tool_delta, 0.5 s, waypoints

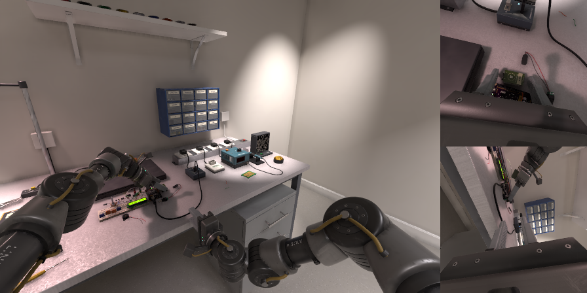R -93 431 516, -59 0 81, 0 -100 0, 29. L -268 441 731, 52 71 47, 63 5 -78, 62. Camera 1218, 0 33 94, 100 0 0

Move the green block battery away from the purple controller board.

R500500500 L497500511501500499500
